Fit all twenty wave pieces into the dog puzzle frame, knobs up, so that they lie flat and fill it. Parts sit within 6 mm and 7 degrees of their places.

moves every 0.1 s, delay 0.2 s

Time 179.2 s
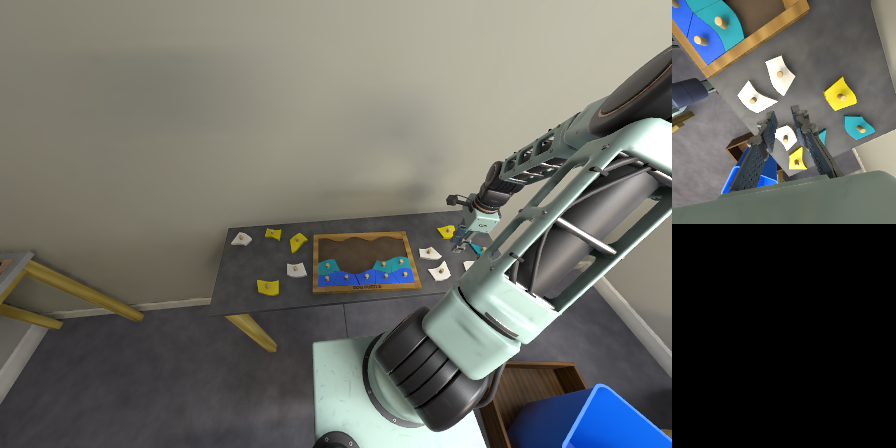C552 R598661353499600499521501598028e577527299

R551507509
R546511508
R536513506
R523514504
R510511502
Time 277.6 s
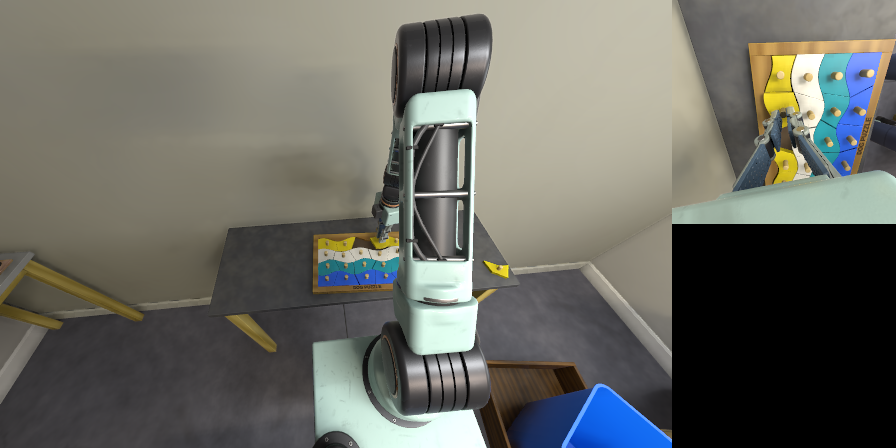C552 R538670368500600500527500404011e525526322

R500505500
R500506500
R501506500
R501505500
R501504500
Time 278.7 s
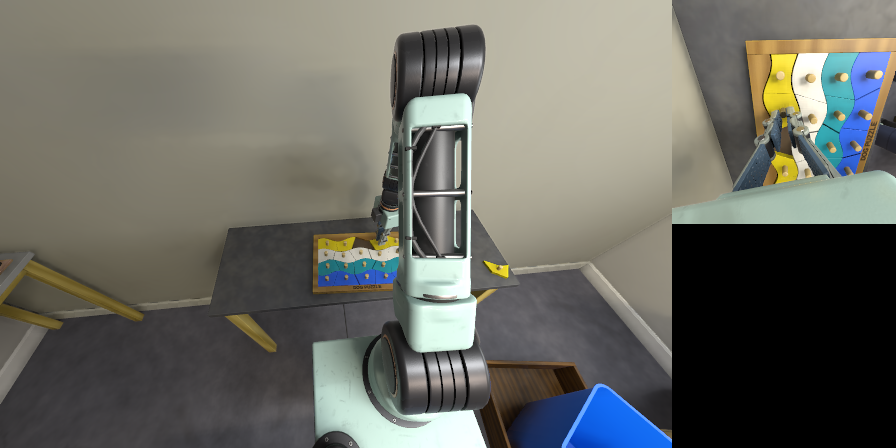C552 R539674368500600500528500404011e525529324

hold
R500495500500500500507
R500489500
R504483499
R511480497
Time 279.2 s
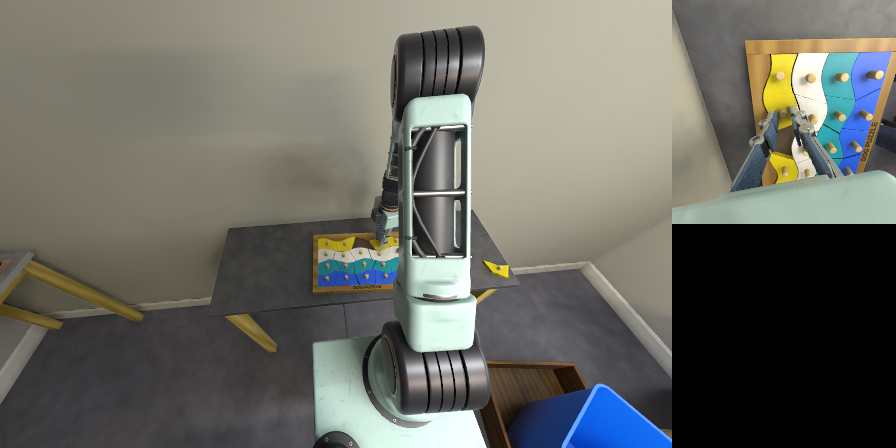C552 R539673368500600500528500404027e525528324

R524480494
R537484491
R547488489
R550492488
R550495487
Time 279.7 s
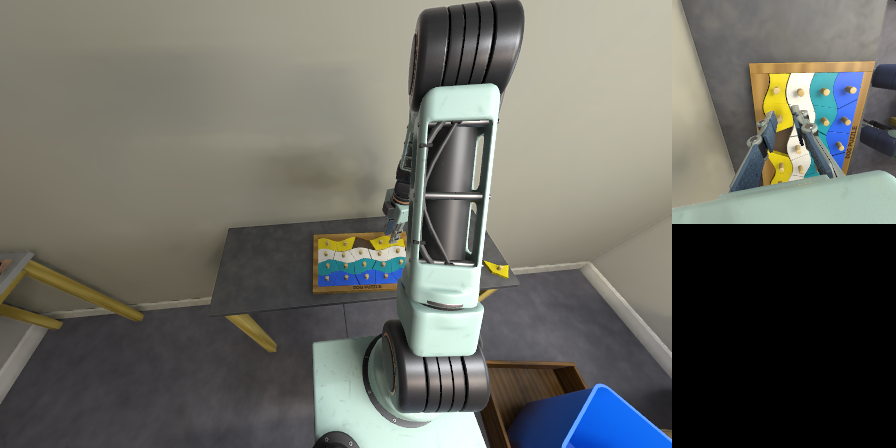C552 R548664365500600500528500404028e530522318

R551496488
R550498488
R550499487
R551499487
R551500487
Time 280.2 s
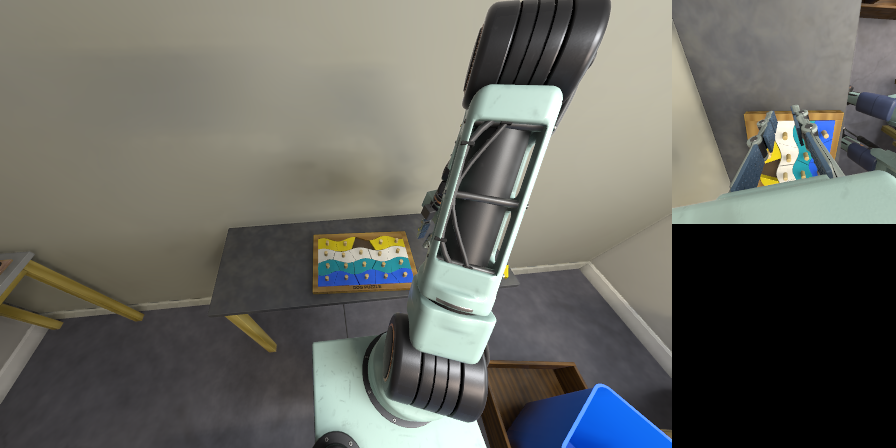C552 R576661358500600500528500404028e545522314

R551501487
R551501488
R551502488
R551503488
R551504487
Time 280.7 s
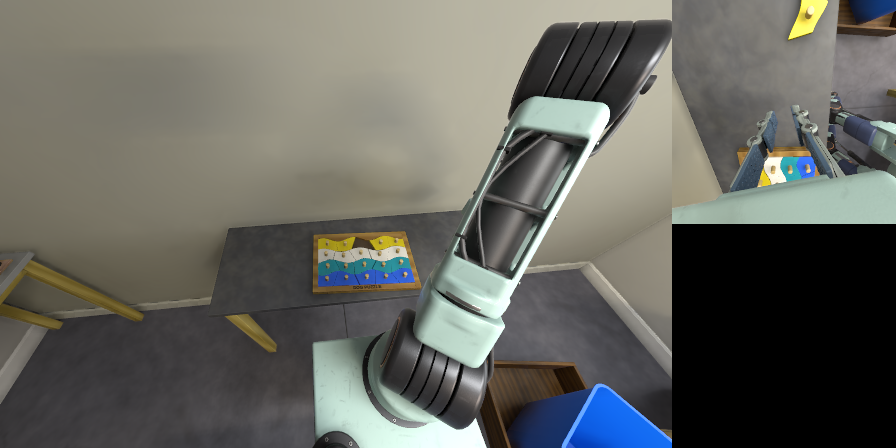C552 R603661351499600500528500404028e560526312

R550505487
R547508488
R543511489
R534512492
R521512495
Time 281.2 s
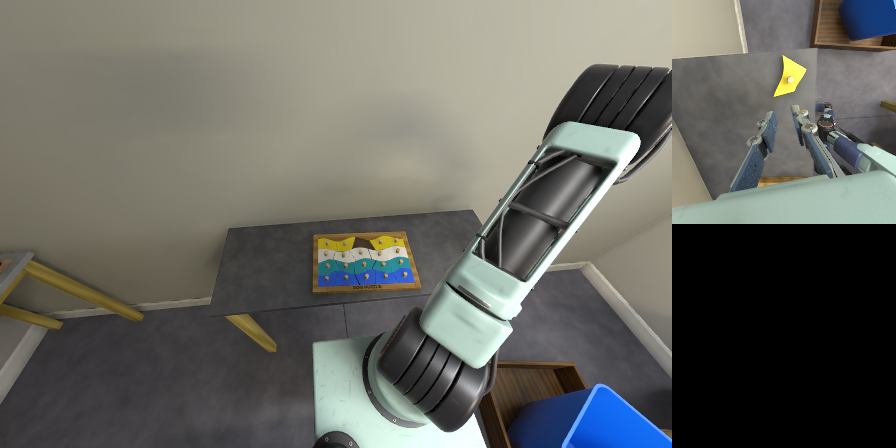C552 R631663344499600500528500404028e575534311

R509510498
R503507500
R500504500
hold
hold
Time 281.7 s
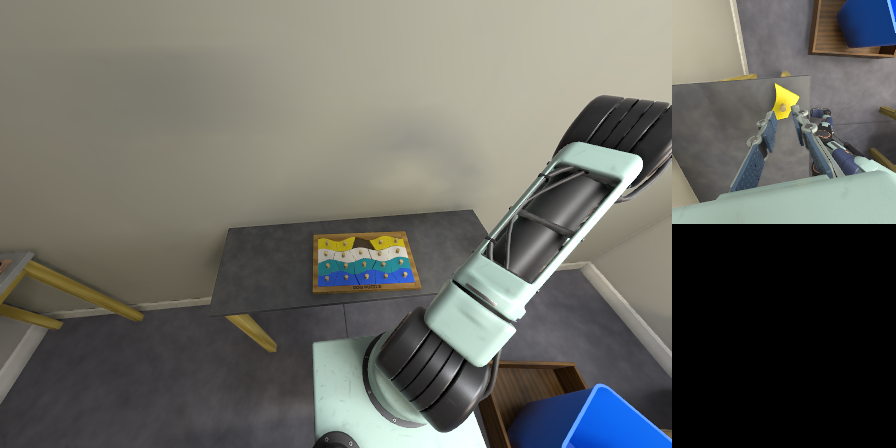C552 R641669341500600500528500404028e583541310

hold
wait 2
R500504501
R500509501
R499513501
R499514501500500500493
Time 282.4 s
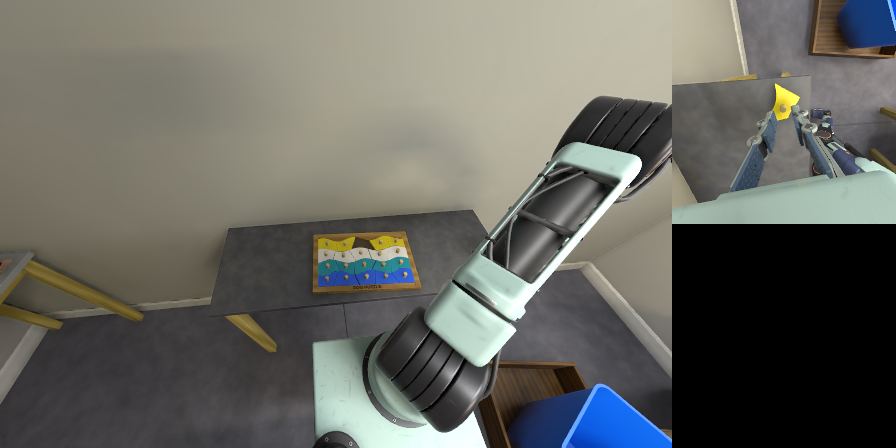C552 R641670342500600500528500404028e583542311

R499512500
R500508500
R500504500
hold
hold
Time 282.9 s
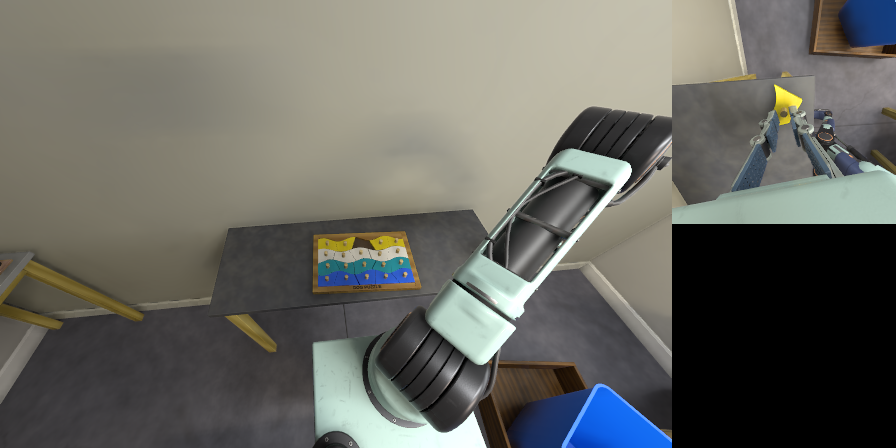C552 R641676342500600500528500404021e585546312

R500500500500500500486
hold
hold
hold
hold
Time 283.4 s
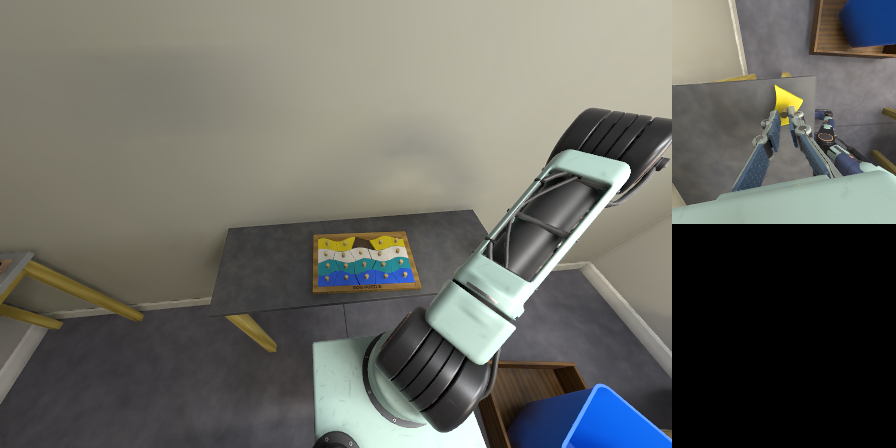C552 R641677342500600500528500404015e585546312

R500500500500500500495
hold
hold
R500492500
R499484500
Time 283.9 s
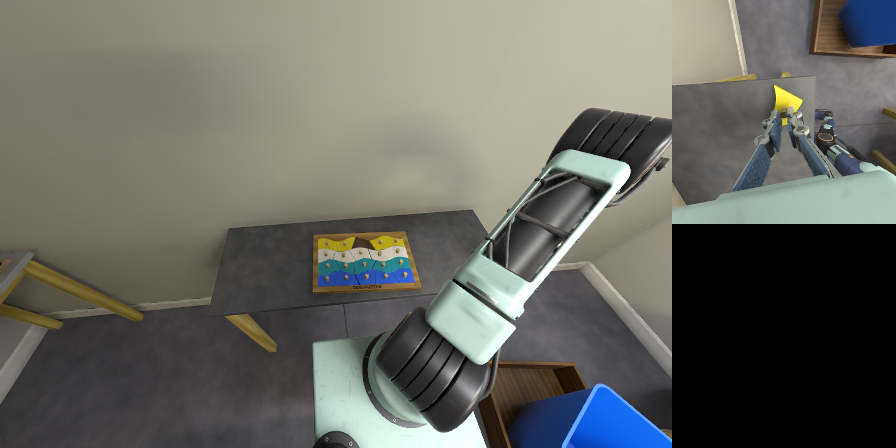C552 R641677342500600500528500404011e585546312

R491474501500499500500
R481470504500497500500
R467471508500491500500
R456478510499482500500
R450484511499470500500
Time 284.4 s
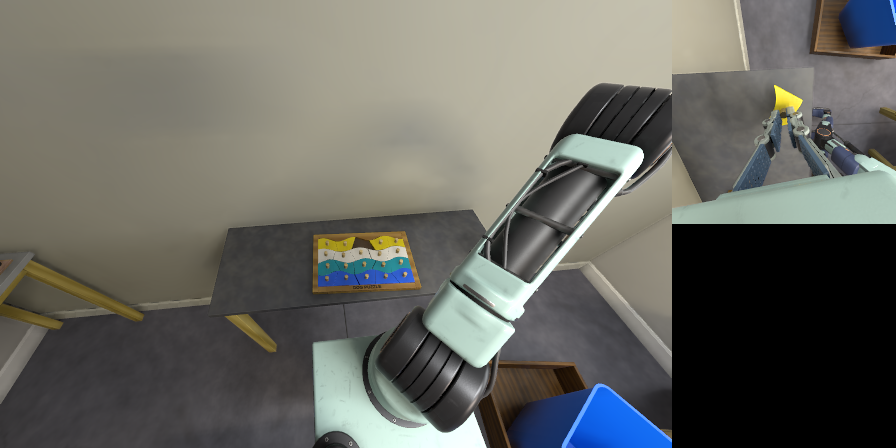C552 R636667343500600500530500405011e579538310

R448489511499461501500
R447492511500453501500
R447494512500449501500
R447496512500448501500
R448498512499448501500
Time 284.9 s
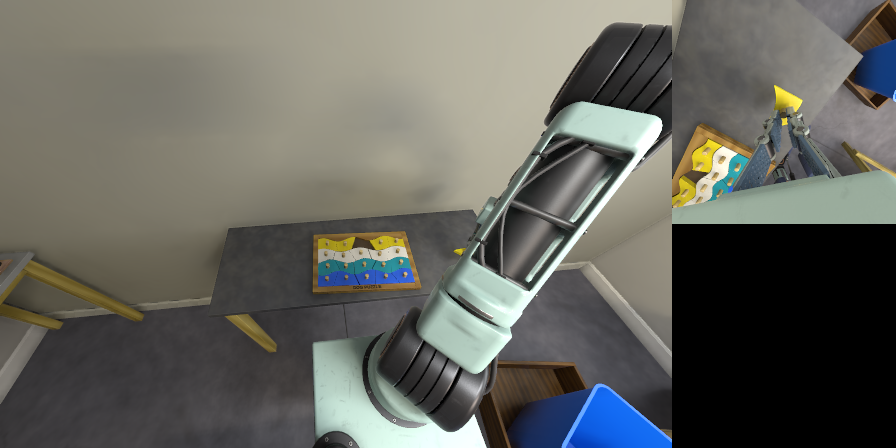C552 R607658349501600500585499447011e566525307

R447499511499447501500
R447499512500447501500
R446500512500447501500e494496497
R447500511500447501500
R447501511500447501500
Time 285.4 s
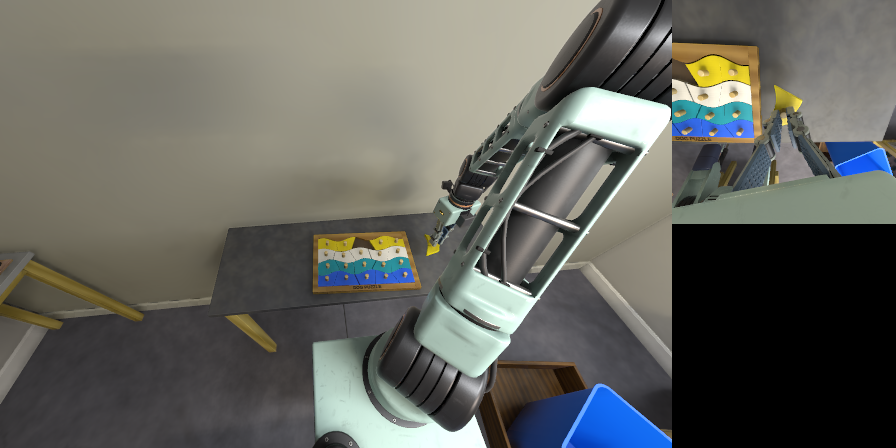C552 R579657356501600500591500542011e559519304

R448502512500448501500
R448504511500448501500
R447504511500448501500
R447506511501454501500
R448509511501462501500
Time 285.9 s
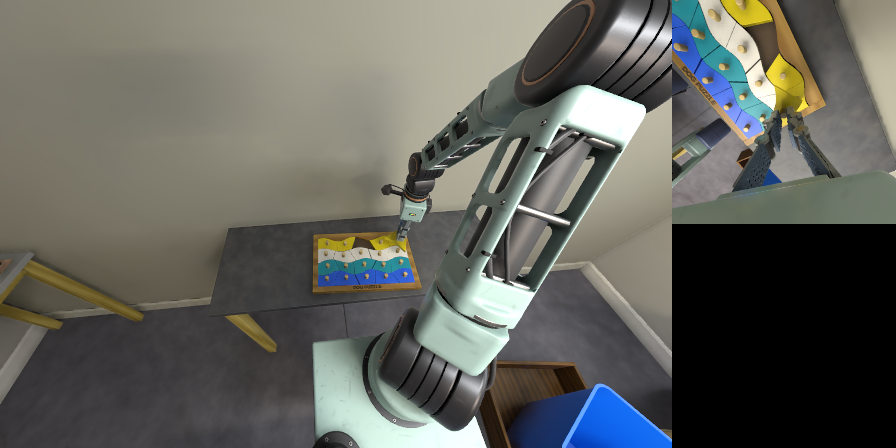C552 R550658362501600499514501599011e555520307

R454513510500474501500
R460517509500483501500
R476518505500492500500
R490517502
R498512500501500501500
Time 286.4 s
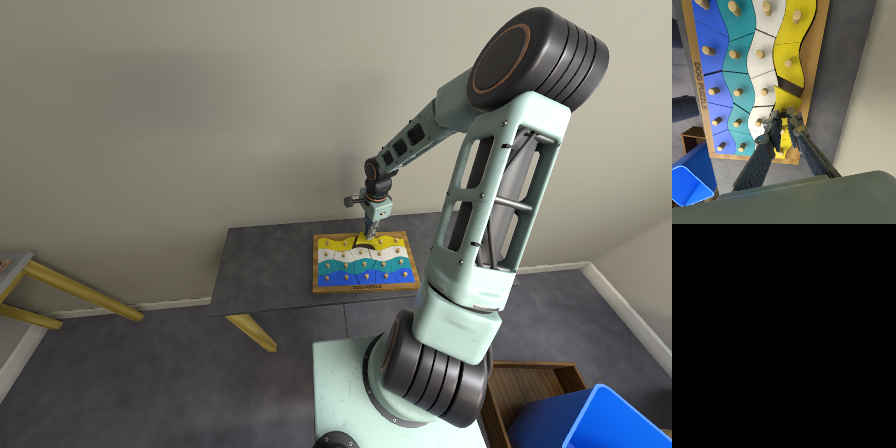C552 R525665367500600499460501592011e549526317

R500506500
hold
R500500500
hold
R500500500
hold
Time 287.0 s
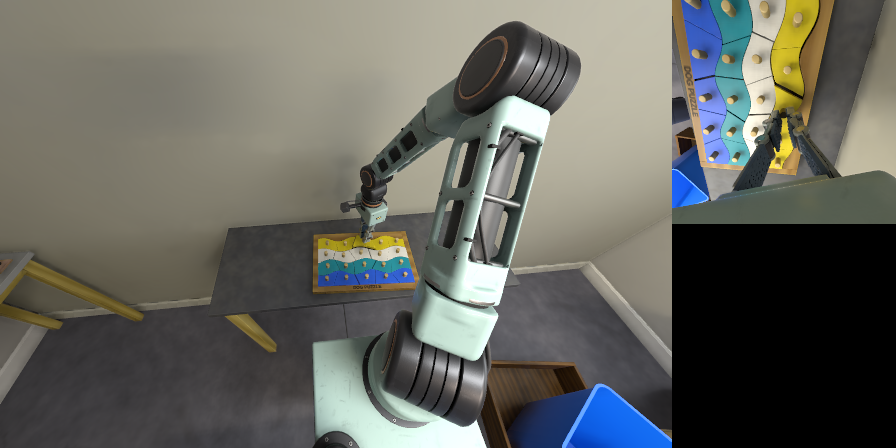C552 R524670368500600500459500591011e548529321

hold
R499501501
R499503501
R499505501
R500505500500499500500
R500506500
R500506500500500500500
R500505500
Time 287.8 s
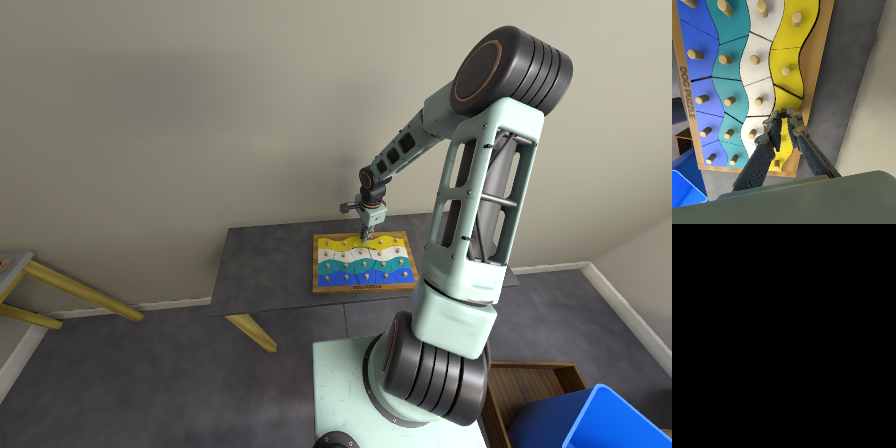C552 R524671368500600500459500591011e547530323

R500504500
hold
hold
hold
R500501500500500500510
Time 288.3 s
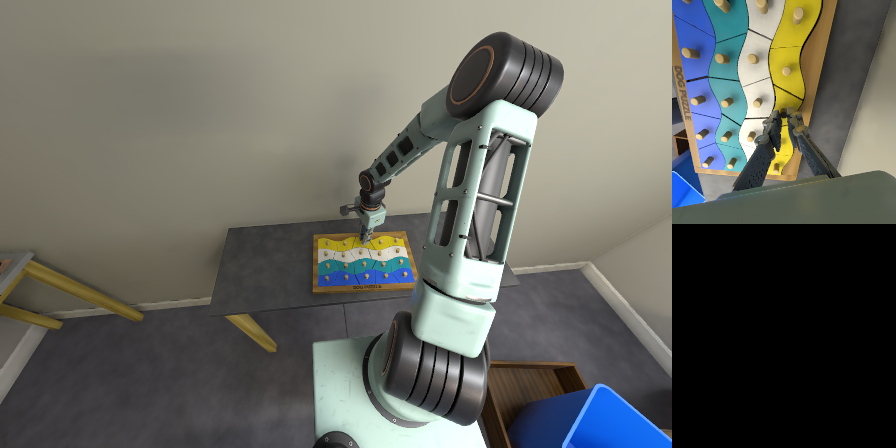C552 R524674368500600500459500591011e547531324

hold
hold
hold
R500497500500500500507
R500491500
R500482500
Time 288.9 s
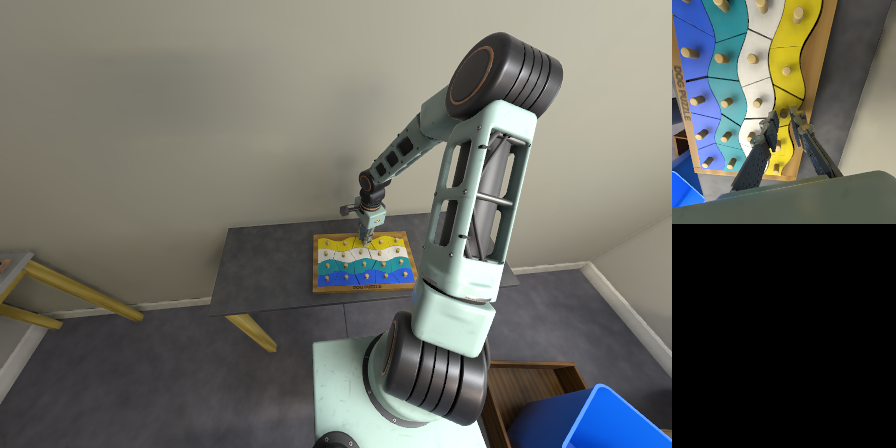C552 R524674368500600500459500591021e547532324

R501473500
R501466500500500500532
R500462500
R500461500
R500464500
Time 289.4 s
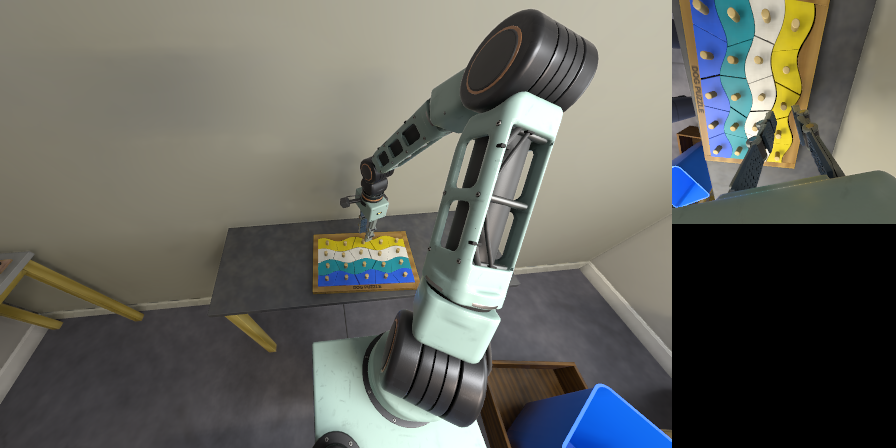C552 R524663368500600500459500591034e548525317

R500471500
R500479500
R500488500
R500495501
hold
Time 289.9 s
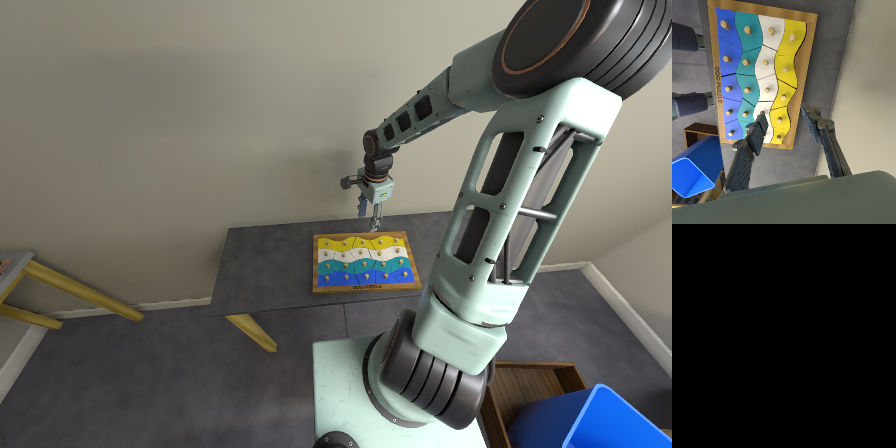C552 R524646368500600500459500591060e548517307

hold
hold
hold
hold
hold
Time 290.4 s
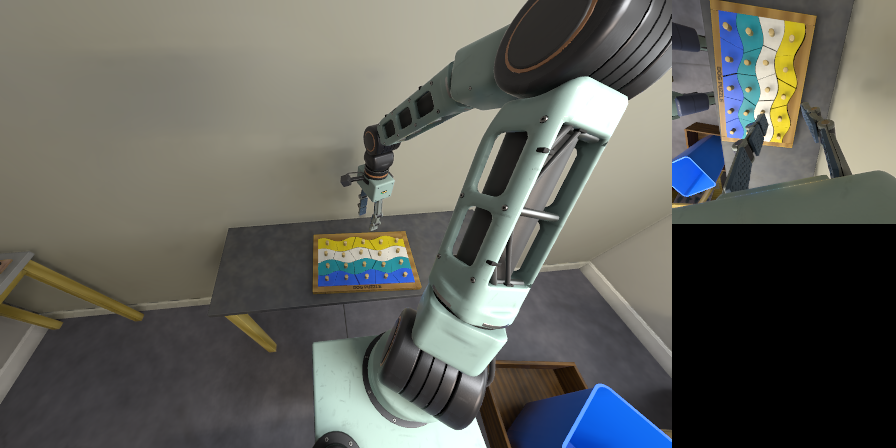C552 R524644368500600500459500591060e548517306

hold
hold
hold
hold
hold
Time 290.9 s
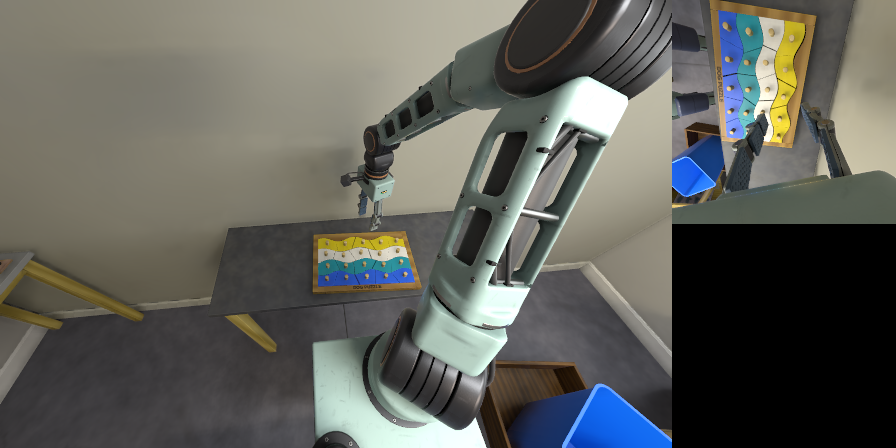C552 R524644368500600500459500591060e548517306

done
